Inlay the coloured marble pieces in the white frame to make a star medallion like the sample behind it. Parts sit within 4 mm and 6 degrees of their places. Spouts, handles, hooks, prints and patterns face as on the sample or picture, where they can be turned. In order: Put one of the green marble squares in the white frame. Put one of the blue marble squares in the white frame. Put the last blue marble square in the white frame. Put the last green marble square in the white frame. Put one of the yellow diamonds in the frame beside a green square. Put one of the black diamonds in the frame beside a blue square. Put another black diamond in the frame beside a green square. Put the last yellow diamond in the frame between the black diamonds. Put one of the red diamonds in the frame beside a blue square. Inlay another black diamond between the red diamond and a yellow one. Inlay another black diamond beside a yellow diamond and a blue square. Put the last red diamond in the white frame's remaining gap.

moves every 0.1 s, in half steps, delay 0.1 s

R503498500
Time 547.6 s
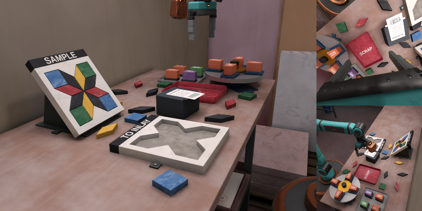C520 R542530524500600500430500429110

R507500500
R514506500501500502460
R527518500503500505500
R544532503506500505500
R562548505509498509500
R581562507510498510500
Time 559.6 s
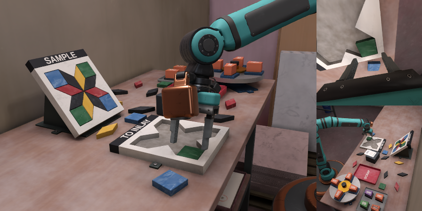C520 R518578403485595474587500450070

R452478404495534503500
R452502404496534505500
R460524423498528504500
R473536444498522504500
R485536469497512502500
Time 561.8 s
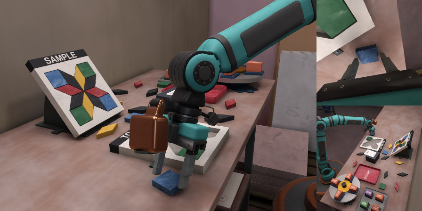C520 R507587381477594476572500430064

hold
hold
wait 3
R501488502
R500476503500498500500
R491458509
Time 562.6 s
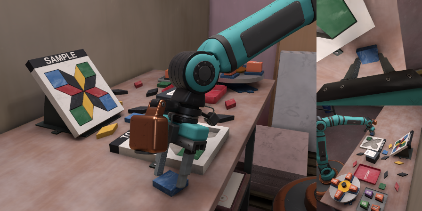C520 R506587382477594476572500430054

R482442520500494503500
R466434539500490503500
R452434561500486500500
R443444579500482500500
R440458596500480500500
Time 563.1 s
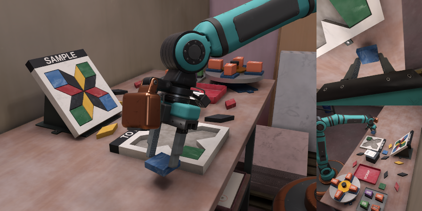C520 R500576389478594474576500435054

R449474609500476500500
R461488615500476500500
R477504614501478502500
R489516606501480502500
R499528586501484502500
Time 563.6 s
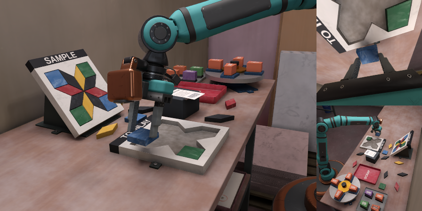C520 R491572409482594470585500447054

R503534564500488500500
R505534538
R504526519
R503514508
hold
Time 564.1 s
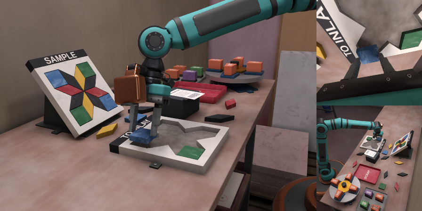C520 R490579422484594469589500455054

hold
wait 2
R503498500
R503502500
R503506500
R503506500
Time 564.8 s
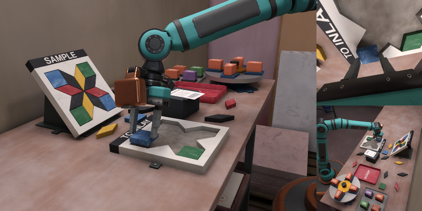C520 R490580422484594469589500454054

R503506500
R502504499
R502504499
R502506499
R502506499
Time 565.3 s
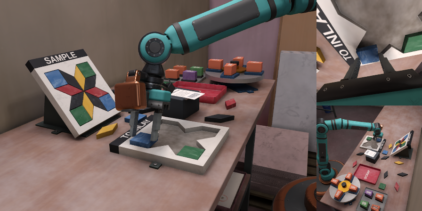C520 R490582422484594469589500454054

R500506500
hold
hold
hold
R503496500501500502510
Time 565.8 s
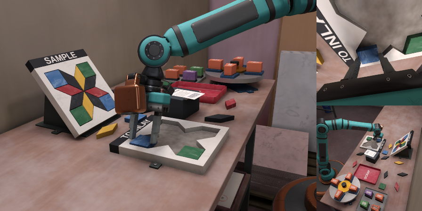C520 R490584422484594469589500454054

R503496500500500500508
hold
R502498499500500500500
hold
hold
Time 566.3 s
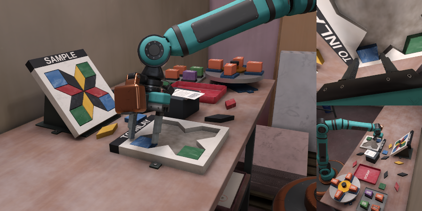C520 R490584422485594469589500454062

hold
R502488503500502500500
R502478506500508500508
R500468517500516500500
R498466526500524500500
R498466538500534500500
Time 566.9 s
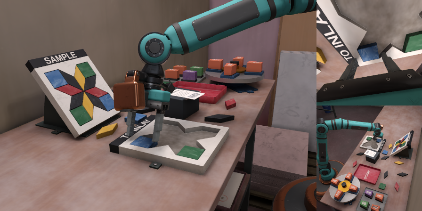C520 R490581424483594470586500450070

R496470547500540500500
R493474553500546500500
R492478555501548502500
R492480555501548502500
R493484556501548502500
